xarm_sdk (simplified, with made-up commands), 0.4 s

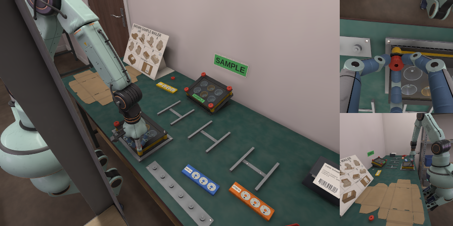R 191 -355 73, 0 0 -100, 43 90 0, 20, tips 0 -19 145, 16 9 146, -15 8 146. Base. Camera -36 -849 694, 48 59 -65, 76 -65 -4
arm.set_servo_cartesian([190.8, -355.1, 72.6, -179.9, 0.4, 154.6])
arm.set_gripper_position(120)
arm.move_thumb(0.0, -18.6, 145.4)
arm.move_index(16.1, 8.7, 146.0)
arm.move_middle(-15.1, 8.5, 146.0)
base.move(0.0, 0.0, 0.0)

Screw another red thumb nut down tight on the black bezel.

arm.set_servo_cartesian([190.9, -357.3, 72.6, -180.3, 0.3, 99.8])
arm.set_gripper_position(31)
arm.move_thumb(0.0, -7.8, 140.7)
arm.move_index(0.4, 0.9, 138.0)
arm.move_middle(-2.1, -1.5, 138.0)
